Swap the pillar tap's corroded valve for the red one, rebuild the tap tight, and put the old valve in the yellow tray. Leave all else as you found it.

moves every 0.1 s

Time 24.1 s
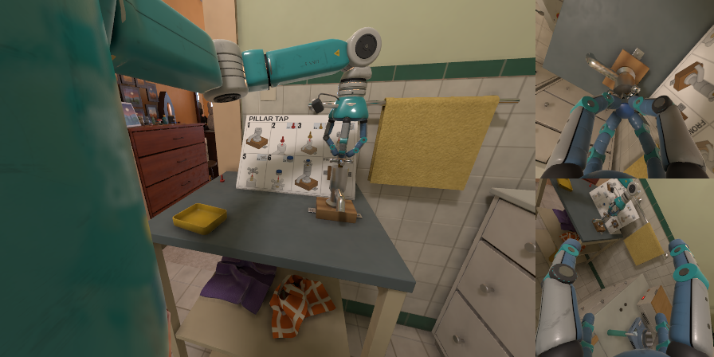C519 R613452196488541591598489518126t500427623i572500623m500572623r428500623e596491116 L550525359500600500410500544018t500516623i516500623m500484623r484500623e479484351 E555519

L499498499500505500500t500503500i503500500m500497500r497500500
L499498499500525500500t500504500i504500500m500496500r496500500
L499499500500547500500t500505500i505500500m500495500r494500500
L499499500500558499500r496500500
L499498500499560499500
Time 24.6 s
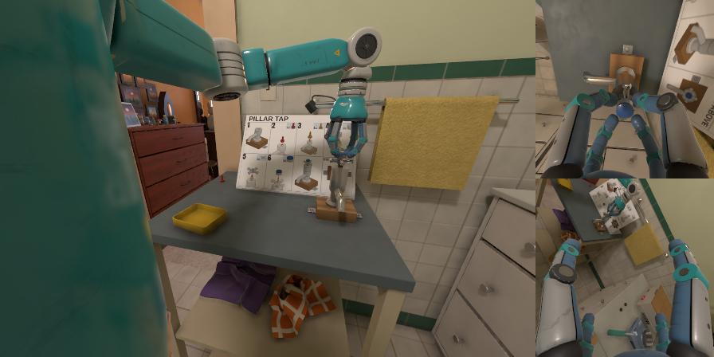C519 R613453196488541591598489518126t500427623i572500623m500572623r428500623e595491116 L550525359500600500450500587029t500522623i521500623m500479623r478500623e478483351 E555519

L499498499499560500500
L500499499500559500500
L500499500500559499500m500499500
L499499500499560499500
L498499499499560500500
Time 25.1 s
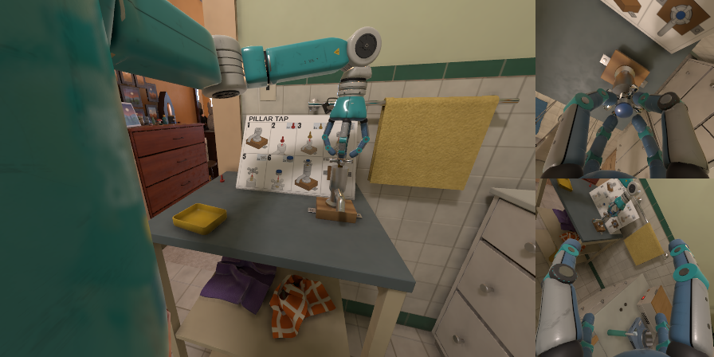C519 R613453196488541591598489518126t500427623i572500623m500572623r428500623e596491116 L550525359500600500556500583031t500523623i522500623m500478623r478500623e478482351 E555519

L499498500500560500500
L499498500500560500500
L499499500499560499500
L499499499499560499500
L499498499500559500500
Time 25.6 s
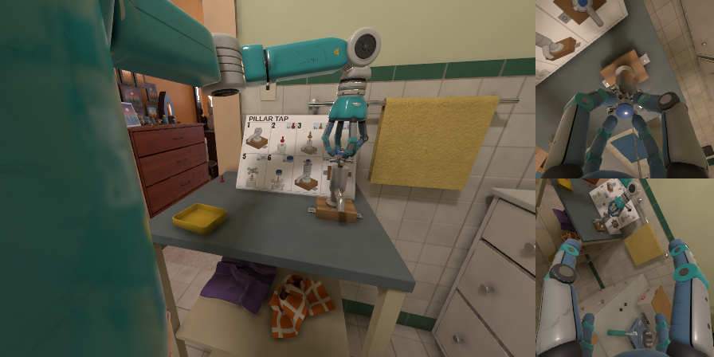C519 R613453196488541591598489518126t500427623i572500623m500572623r428500623e596491116 L549525359500600500599500486032t500523623i522500623m500477623r478500623e478481352 E555519

L500498499500559500500
L500498500499560500500
L500499500499560499500
L499499499499560499500
L499499499499560500500
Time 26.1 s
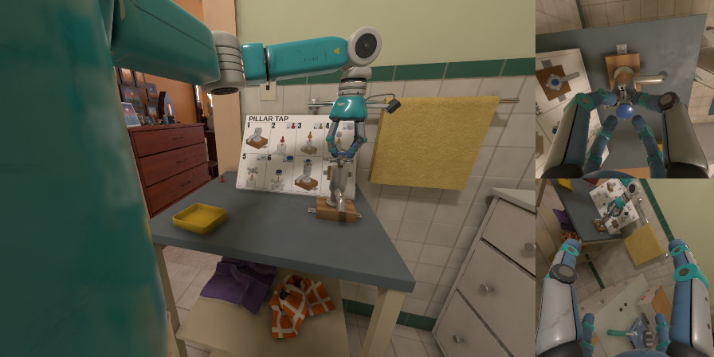C519 R613453196488541591598489518126t500427623i572500623m500572623r428500623e596491116 L550525359500600500531500405032t500523623i522500623m500477623r478500623e478481352 E555519

L499498500499560500500
L500499500499560500500
L499499500500559499500
L499499499500559499500
L499498499500556500500
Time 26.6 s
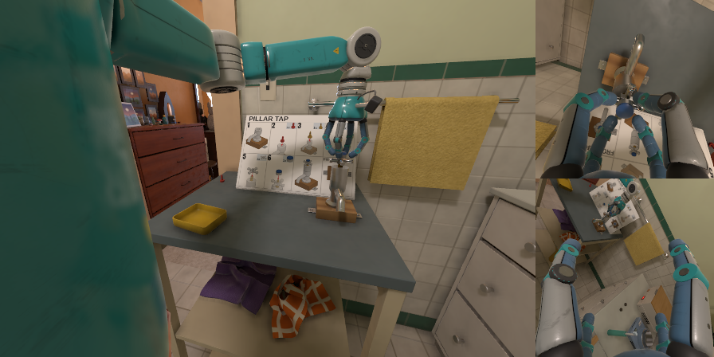C519 R613453196488541591598489518126t500427623i572500623m500572623r428500623e596491116 L549525359500600500428500431032t500523623i522500623m500477623r478500623e478480352 E555519

L500498499499535500500
L500499500499513500500
L499499500
hold
Lt500496500i497500500m500503500r504500500
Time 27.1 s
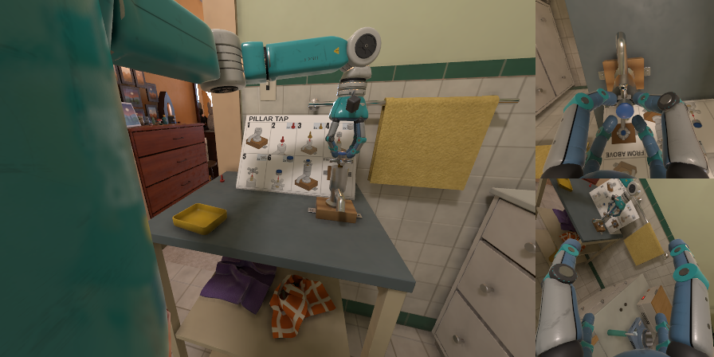C519 R613453196488541591598489518126t500427623i572500623m500572623r428500623e596491116 L550525359500600499410500457032t500523623i522500623m500477623r478500623e478480352 E555519

Lt500495500i491500500m500510500r505500500
L499499499500499500500t500495500
Lt500495500i496500500m500504500r505500500
Lt500495500i496500500m500499500r505500500
L499498500t500497500i499500500m500502500r501500500
Lt500495497i490500495m500512495r509500495
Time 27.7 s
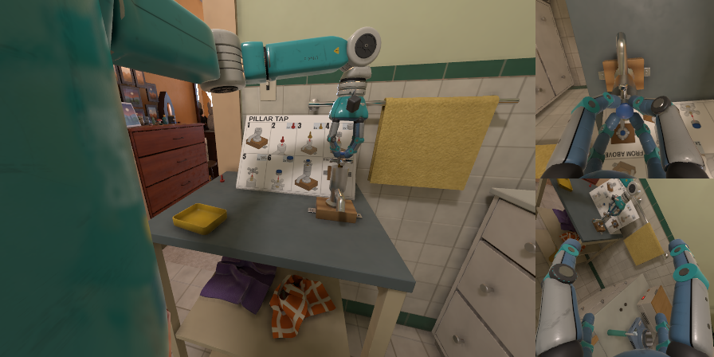C519 R613453196488541591598489518126t500427623i572500623m500572623r428500623e596491116 L549525359500600499410500456020t500516624i516500624m500483624r483500624e478480352 E555519

Lt500489493i481500489m500521489r518500490
L500499500501497500500t500484490i475500484m500526484r524500485
L499498499501476500500t500485491m500524485r522500487
L499498499501453500500i477500486
L499498500500442500500
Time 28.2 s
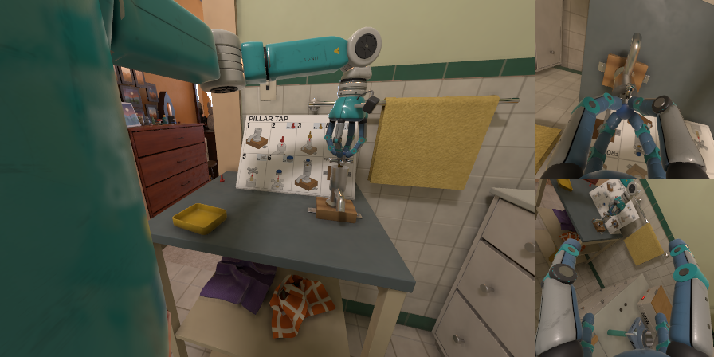C519 R613453196488541591598489518126t500427623i572500623m500572623r428500623e595491116 L550525359500600500440500420016t500515622i514500622m500485623r485500622e478480352 E555519

L499498500500440500500
L499498499501440500500
L499498499501440501500
L499497499500440501500e501506499
L499497499500440500500
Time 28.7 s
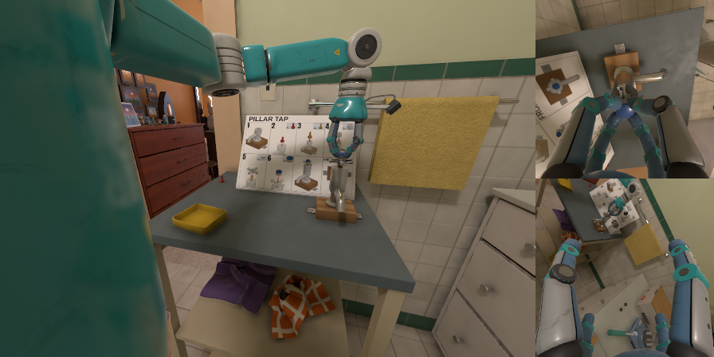C519 R613453196488541591598489518126t500427623i572500623m500572623r428500623e595492116 L549525359500600499546500411016t500515622i514500622m500485623r485500622e478482351 E555519

L499498499501440500500
L499498499501440500500
L499497499501440500500
L499497499501440500500
L499497499500440500500
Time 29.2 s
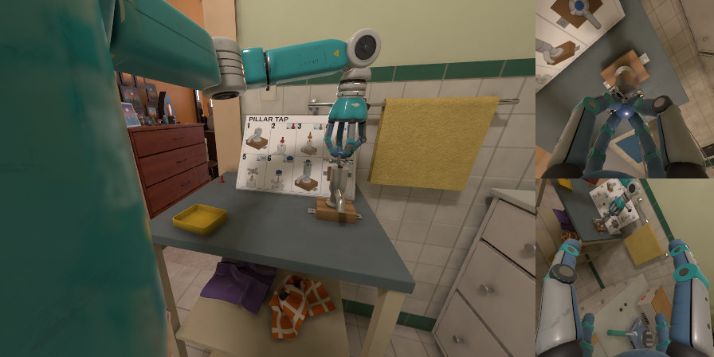C519 R613453196488541591598489518126t500427623i572500623m500572623r428500623e595492116 L549525359500600500600500503016t500515622i514500622m500485623r485500622e478483351 E555519

L500497499500440500500
L500497499501440501500
L500497499501441501500
L500497499501441500500
L500497499501440500500
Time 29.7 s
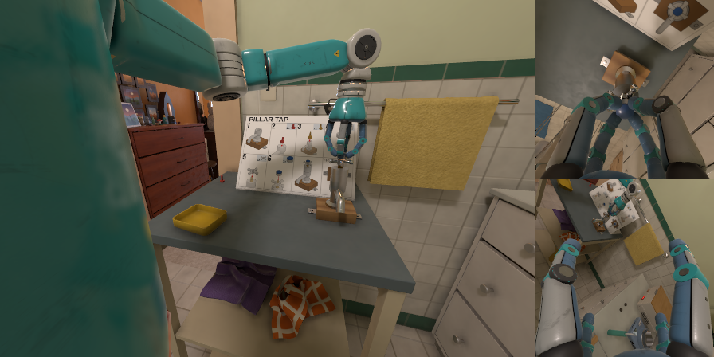C519 R613453196488541591598489518126t500427623i572500623m500572623r428500623e595492116 L549525359500600500542500591016t500515622i514500622m500485623r485500622e478484351 E555519

L500497499501440500500
L500497499501440500500
L500497499501440500500
L500497499500440500500
L500497499500440500500
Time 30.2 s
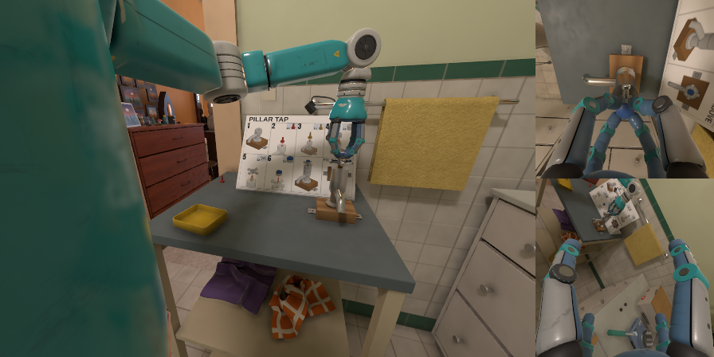C519 R613453196488541591598489518126t500427623i572500623m500572623r428500623e595492116 L549525359500600500436500577016t500515622i514500622m500485623r485500622e478485351 E555519

L500497500501444500500
L500497500501465500500
L500497500500487500500
hold
hold
Lt500489494i482499490m501518490r516499491
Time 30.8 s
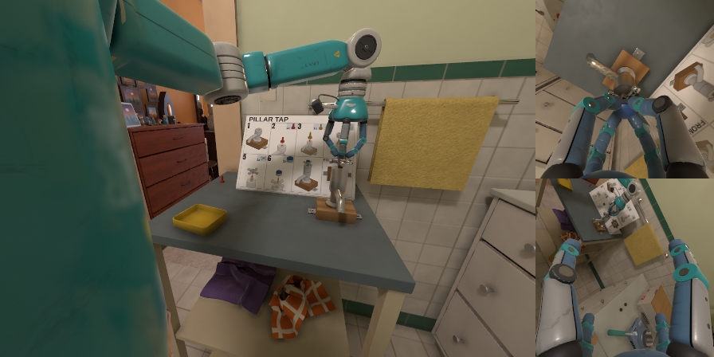C519 R613453196488541591598489518126t500427623i572500623m500572623r428500623e595492116 L549525359500600500410500543016t500515622i514500622m500485623r485500622e479485351 E555519

Lt500496498i494500497m500507497r506500497
L500497500500501500500t500501500i501500500m500499500r499500500
L500498500500505500500t500502500i502500500m500498500r498500500
L499498499500526500500t500503500i503500500m500497500r497500500
L499499499500548500500t500503500i503500500m500496500r496500500
L499499500499557500500t500505500i506500500m500494500r495500500
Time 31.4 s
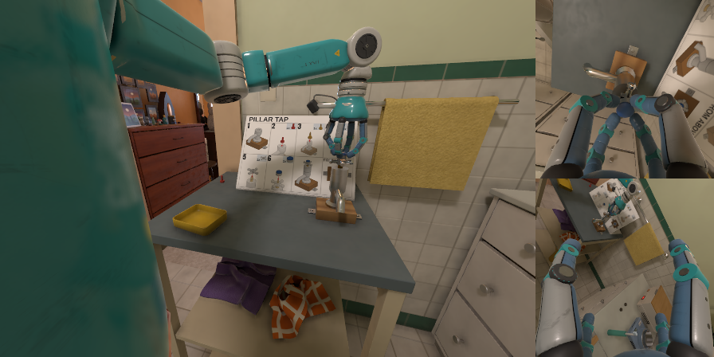C519 R613453196488541591598489518126t500427623i572500623m500572623r428500623e595492116 L550525359500600500432500574023t500519623i518500623m500482623r481500623e479485351 E555519

L499499500499559500500i505500500
L499499500500560499500
L499499499500560499500
L499499499499560500500
L500499499499560500500
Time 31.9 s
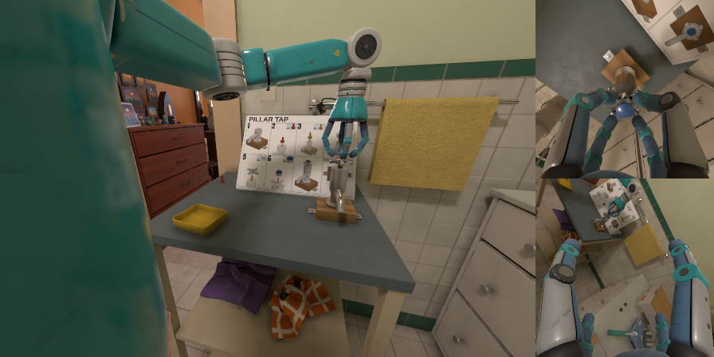C519 R613453196488541591598489518126t500427623i572500623m500572623r428500623e595492116 L549525359500600500536500593032t500523623i523500623m500477623r478500623e478483351 E555519

L500499499499560499500
L499498500499560499500
L499498500500559499500
L499499500500559500500
L499499500500560500500
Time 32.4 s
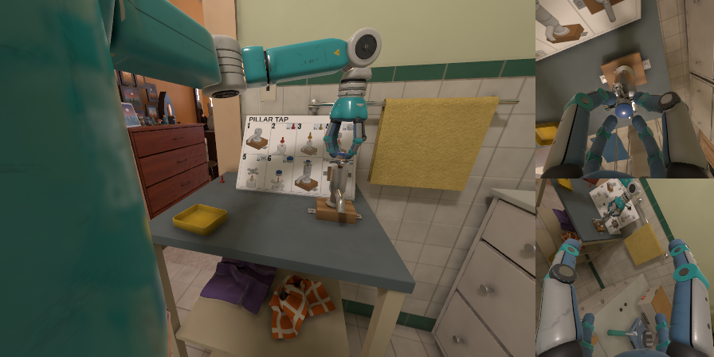C519 R613453196488541591598489518126t500427623i572500623m500572623r428500623e595492116 L550525359500600500600500509032t500523623i523500623m500477623r478500623e478482351 E555519

L499499499499560500500
L499498499499560499500
L499498500499556499500
L499498500500535500500
L500499499500512500500
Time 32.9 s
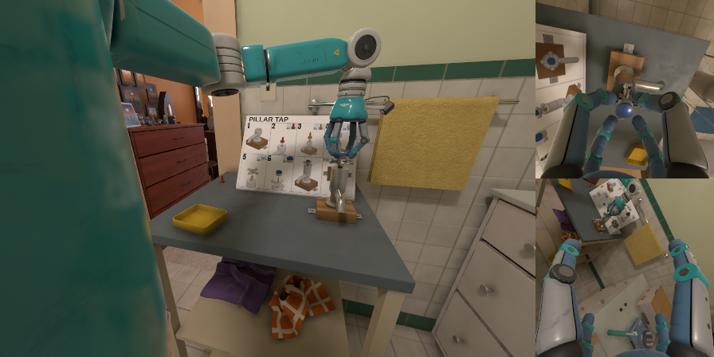C519 R613453196488541591598489518126t500427623i572500623m500572623r428500623e595492116 L549525359500600500563500423032t500523623i523500623m500477623r478500623e478481352 E555519

L500499499
hold
L499498500500500500500t500497500i496500500m500504500r503500500
Lt500491500i492500500m500508500r508500500
Lt500496499i493500498m500507498r506500498
